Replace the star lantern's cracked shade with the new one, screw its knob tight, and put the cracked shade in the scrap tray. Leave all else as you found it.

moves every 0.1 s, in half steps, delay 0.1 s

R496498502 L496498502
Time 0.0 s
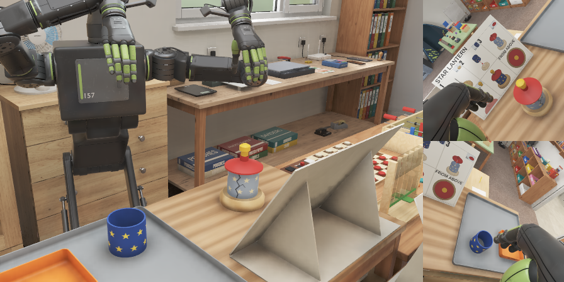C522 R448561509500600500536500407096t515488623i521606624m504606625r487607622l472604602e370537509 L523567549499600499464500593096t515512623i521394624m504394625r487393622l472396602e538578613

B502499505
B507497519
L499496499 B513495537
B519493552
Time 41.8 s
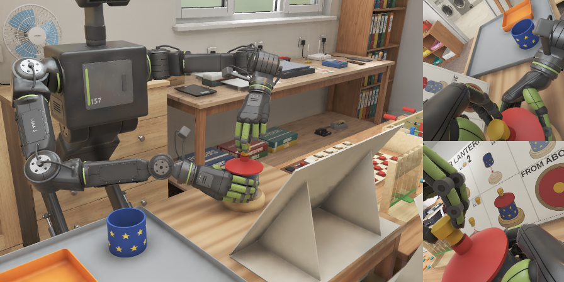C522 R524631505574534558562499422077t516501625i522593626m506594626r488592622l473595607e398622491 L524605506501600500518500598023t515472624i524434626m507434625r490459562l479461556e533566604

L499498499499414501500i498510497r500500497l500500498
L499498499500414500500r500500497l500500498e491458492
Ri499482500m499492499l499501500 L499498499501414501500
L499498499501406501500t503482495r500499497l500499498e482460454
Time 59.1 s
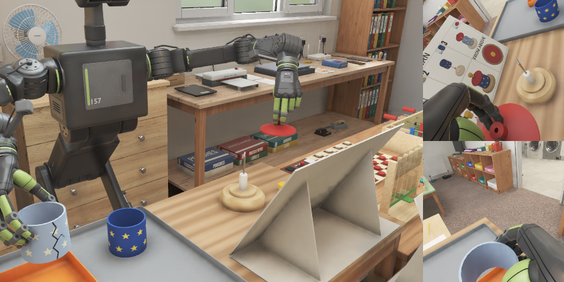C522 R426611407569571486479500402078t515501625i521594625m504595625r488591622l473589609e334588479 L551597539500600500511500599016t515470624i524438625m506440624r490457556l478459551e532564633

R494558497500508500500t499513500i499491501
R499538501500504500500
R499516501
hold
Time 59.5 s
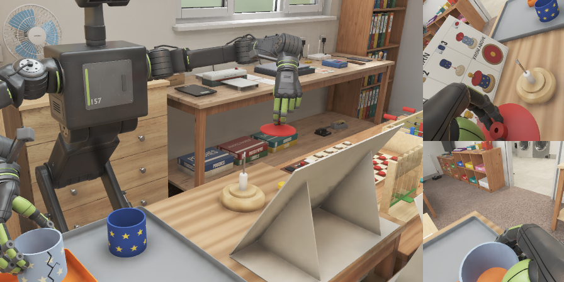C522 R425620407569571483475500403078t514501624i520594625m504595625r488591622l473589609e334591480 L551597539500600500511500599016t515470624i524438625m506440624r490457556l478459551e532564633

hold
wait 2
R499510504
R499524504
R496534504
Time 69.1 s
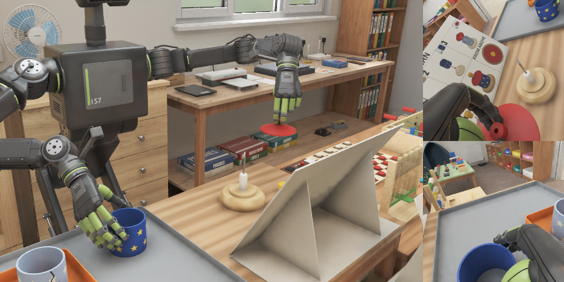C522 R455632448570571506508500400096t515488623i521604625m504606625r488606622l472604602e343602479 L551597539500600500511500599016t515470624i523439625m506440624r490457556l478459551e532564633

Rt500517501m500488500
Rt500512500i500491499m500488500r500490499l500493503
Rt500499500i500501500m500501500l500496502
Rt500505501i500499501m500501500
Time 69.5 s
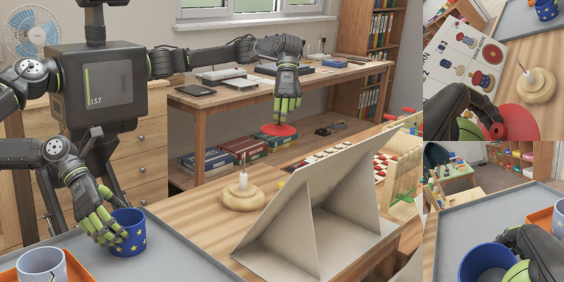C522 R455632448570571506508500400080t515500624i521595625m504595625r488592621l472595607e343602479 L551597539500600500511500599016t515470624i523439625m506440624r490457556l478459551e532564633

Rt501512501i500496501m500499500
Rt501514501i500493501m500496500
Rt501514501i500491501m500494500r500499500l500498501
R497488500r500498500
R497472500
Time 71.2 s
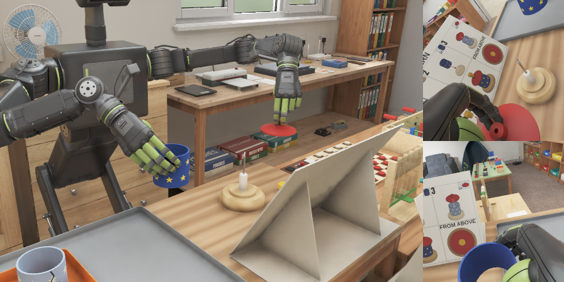C522 R483597470566571525536500407078t515502625i521595626m504595625r488591621l472592608e373591471 L551597539500600500511500599016t515470624i523439625m506440624r490457556l478459551e532564633

R573466563501482499500
R573472563501482499500
R574480564499482499500
R574488564499484499500
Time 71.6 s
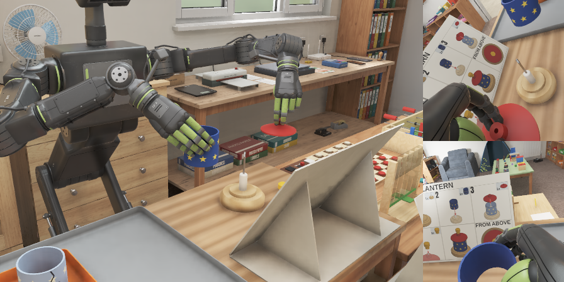C522 R500591484561571535549500413078t515502625i521595626m504595625r488591621l472592608e391587473 L551597539500600500511500599016t515470624i523439625m506440624r490457556l478459551e532564633

R573496563500484500500
R570504560501484499500
R559506554500486497500
R548504543499492499500
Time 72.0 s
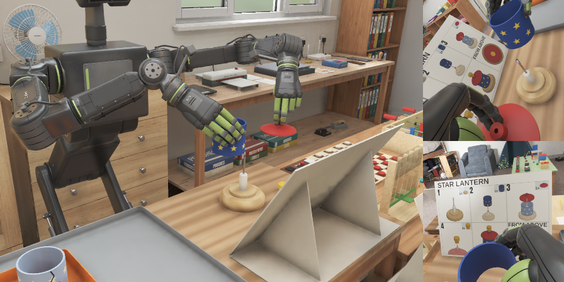C522 R516591498556571542560501420078t515502625i521595626m504595625r488591621l472592608e406586479 L551597539500600500511500599016t515470624i523439625m506440624r490457556l478459551e532564633

R534502534500496500500
R524502524501498499500
R512500514
hold
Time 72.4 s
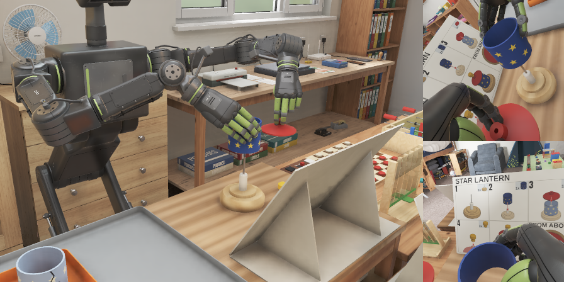C522 R524592505555571544562500422078t515502625i521595626m504595625r488591621l472592608e412585483 L551597539500600500511500599016t515470624i523439625m506440624r490457556l478459551e532564633

hold
hold
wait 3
Rt500514500i499491501m501495500
hold
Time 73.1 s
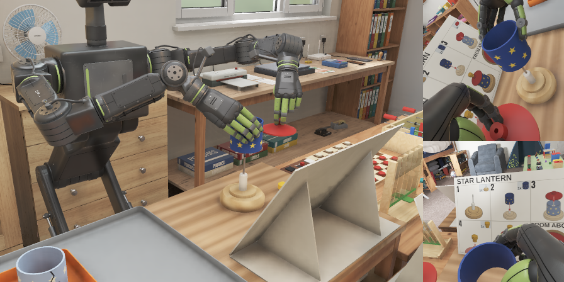C522 R524592505556570544562500422078t515502625i521595626m504595625r488591621l472592608e412585483 L551597539500600500511500599016t515470624i523439625m506440624r490457556l478459551e532564633

hold
R496512499
R496528499
R497546500
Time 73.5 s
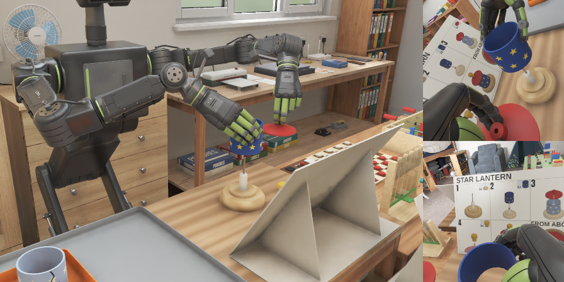C522 R524596505556571544562500422078t515502625i521595626m504595625r488591621l472592608e412587483 L551597539500600500511500599016t515470624i523439625m506440624r490457556l478459551e532564633

R496560502
R497568500
R497570500
R497562500
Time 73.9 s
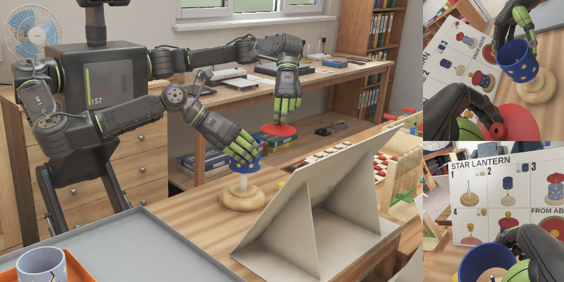C522 R524610505555571544562500422078t514502625i521595626m504595625r488591621l472592608e410595483 L551597539500600500511500599016t515470624i523439625m506440624r490457556l478459551e532564633

R497552500
R497538500
R497526500
R497510500
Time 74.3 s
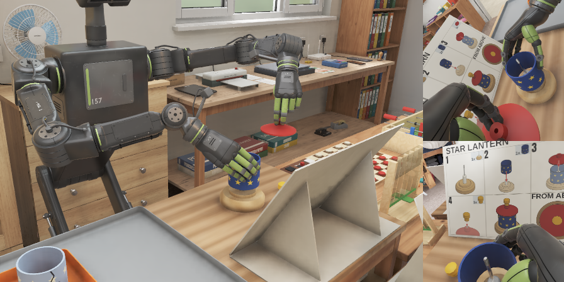C522 R524620505555571544562500422078t514502625i521595626m504595625r488591621l472592608e408600484 L551597539500600500511500599016t515470624i523439625m506440624r490457556l478459551e532564633

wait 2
R497498500
R496500499
R496504499
R497506500
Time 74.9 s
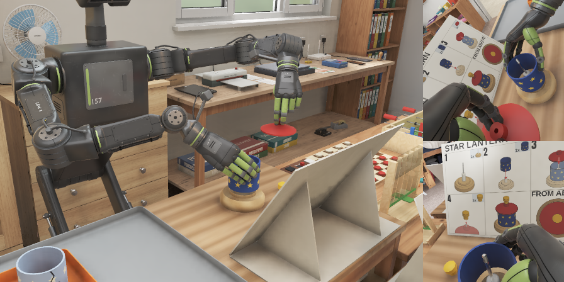C522 R524621504555571544562500422078t514502625i521595626m504595625r488591621l472592608e408601484 L551597539500600500511500599016t515470624i523439625m506440624r490457556l478459551e532564633

R497506500
R496506502
R497506500
R497506500
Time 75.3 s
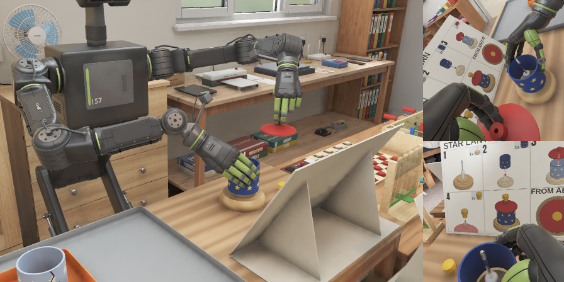C522 R524623505555571544562500422078t514502625i521595626m504595625r488591621l472592608e408602485 L551597539500600500511500599016t515470624i523439625m506440624r490457556l478459551e532564633

R497506500
R496506502
R497506500
R497506500
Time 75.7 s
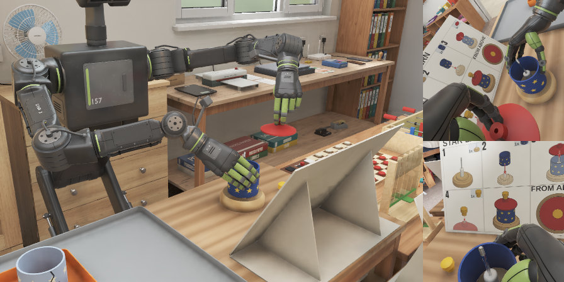C522 R524625505555571544562500422078t514502625i521595626m504595625r488591621l472592608e407603485 L551597539500600500511500599016t515470624i523439625m506440624r490457556l478459551e532564633

R497504500
R497504500
R497496500
hold
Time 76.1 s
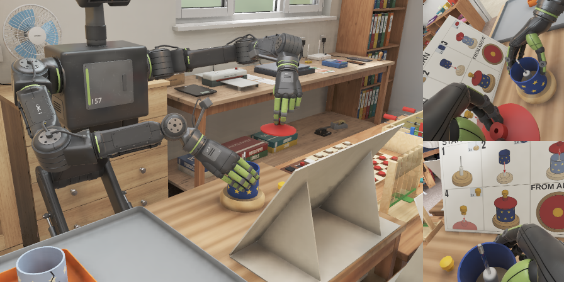C522 R524626504556570544562500422078t516502625i521595626m504595625r488591621l472592608e407603485 L551597539500600500511500599016t515470624i523439625m506440624r490457556l478459551e532564633

hold
hold
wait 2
R499498501t500509501i500494501m500497500
Rt500502500i500499500m500499500
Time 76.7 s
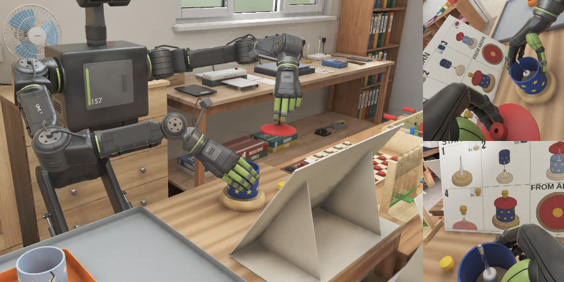C522 R524625505555571544562500422079t515501625i521595626m504595625r488591621l472592608e407603485 L551597539500600500511500599016t515470624i523439625m506440624r490457556l478459551e532564633

Rt500499500i500502500m500502500r500502500l500501499
Rt500497500i500504500m500504500r500504500l500503499
Rt500493500i500507500m500507500r500509500l500507497
Rt500489499i500508499m500508500r500512500l500507497
Rt500492499i500505499r500510500l500508496
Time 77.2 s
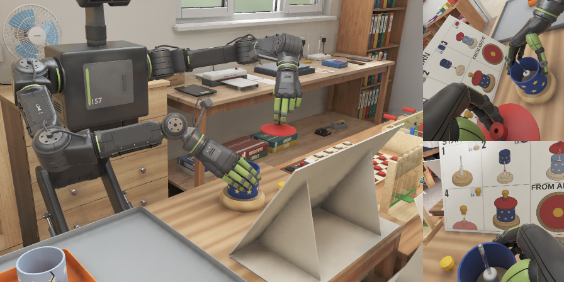C522 R524625505555571544562500422095t515493624i521603625m504602625r488600621l472598606e408603485 L551597539500600500511500599016t515470624i523439625m506440624r490457556l478459551e532564633

Ri500501500l500506497
hold
hold
R496500499503500497500 L493496496
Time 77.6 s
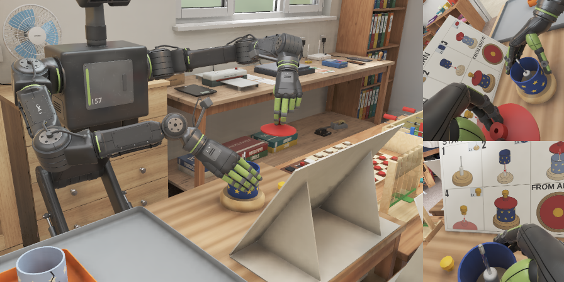C522 R524625505555571544562500422096t515489623i521604625m504605625r488605621l472603603e408603485 L551597539500600500511500599016t515470624i523439625m506440624r490457556l478459551e532564633

R496506499512500484500 L484496482500496500500
R494514497521500473500 L473494467500492500500
R493520496524500470500 L461494451500490500500
R494518497524502470500 L453494444500488500500
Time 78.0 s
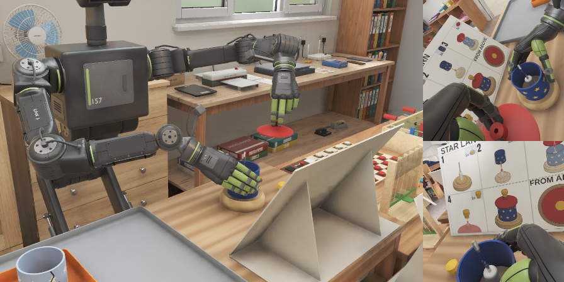C522 R524628505565555552562500422096t515489623i521604625m504605625r488605621l472603603e402612486 L546597532500600500506500600016t515470624i523439625m506440624r490457556l478459551e533562629

R496518499524502470500 L450494439500486500500
R496514499521500473500 L452492440500484500500e500478455
R496508499512500484500 L452492440500486500500e497474452
L452492440499486499500
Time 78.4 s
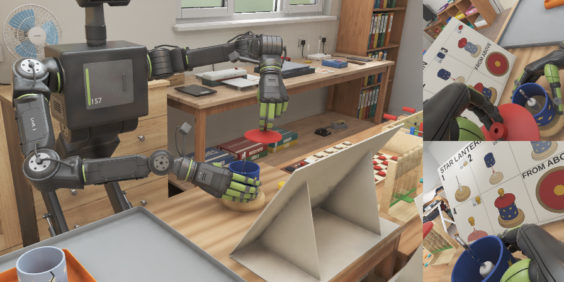C522 R524631504574535558562500422096t515489623i521604625m504605625r488605621l472603603e397621491 L536596519500600501495499600016t515470624i523439625m506440624r490457556l478459551e533558619

L453494444499486499500
L458496448500488500500
L464504457499492501500
L473512467499496501500
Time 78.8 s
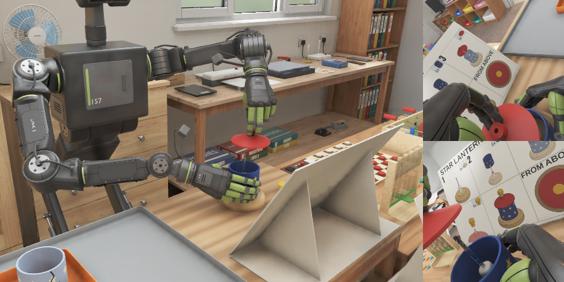C522 R524631505574534558562500422096t515489623i521604625m504605625r488605621l472603603e397621491 L527596508499600500486500599016t515470624i523439625m506440624r490457556l478459551e532555608

L482516481500498500500
L490516493
hold
L497500500499500499500
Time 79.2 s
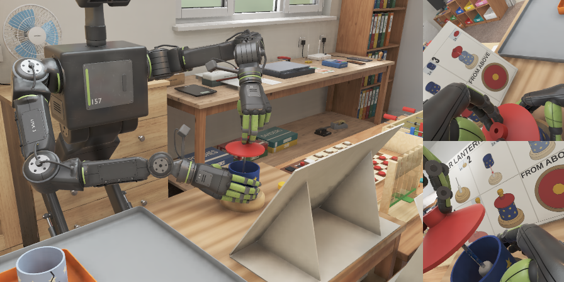C522 R524631505574534558562500422096t515489623i521604625m504605625r488605621l472603603e397621491 L524600505499600500485500599016t515470624i523439625m506440624r490457556l478459551e531556606

R497498500
hold
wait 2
L497500500
L497504500
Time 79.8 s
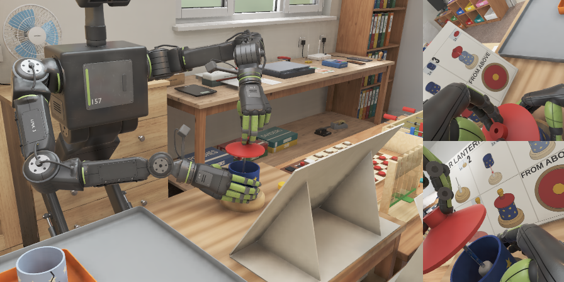C522 R524631505574534558562500422096t515489623i521604625m504605625r488605621l472603603e397621491 L525600505500600500485500599016t515470624i523439625m506440624r490457556l478459551e531556606

L496506502
L496508502
L497508500
L497508500e500498497
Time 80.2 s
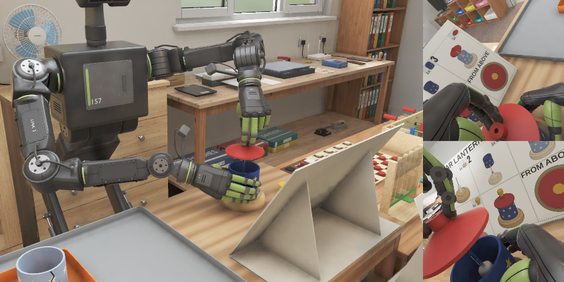C522 R524631505574534558562500422096t515489623i521604625m504605625r488605621l472603603e397621491 L524602505500600500485500599016t515470624i523439625m506440624r490457556l478459551e532557606

L497508500
L494508500
L496508502
L497508500
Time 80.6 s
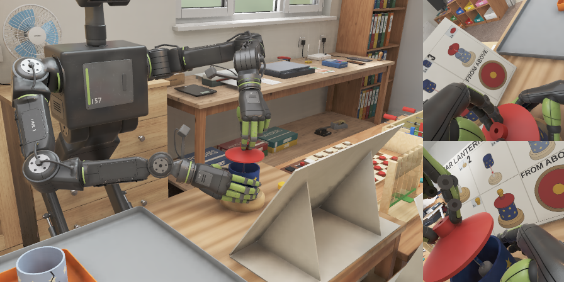C522 R524631505574534558562500422096t515489623i521604625m504605625r488605621l472603603e397621491 L524604505500600500485500599016t515470624i523439625m506440624r490457556l478459551e532557606

L497508500
L497508500
L497506500
L497508500
